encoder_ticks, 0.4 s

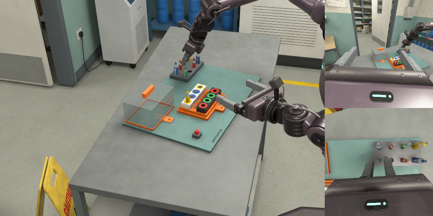R joints 105 55 -117 80 -59 -6 -47, 630 -405 109, 39 -12 -91, -30 -95 0, 25. L joints -8 37 50 143 -67 12 -103, 425 219 375, 73 -68 -7, -69 -73 -3, 110. Torso joints 740. Base. Camera 454 1279 1087, 14 -80 -59, -99 -13 -5
3242,2677,719,2961,1378,1982,1511,25,1958,2467,2614,3678,1291,2183,873,110,740,0,0,2048

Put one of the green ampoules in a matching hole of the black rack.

3236,2679,718,2967,1387,1972,1512,25,1958,2467,2614,3678,1290,2183,874,110,740,0,0,2048
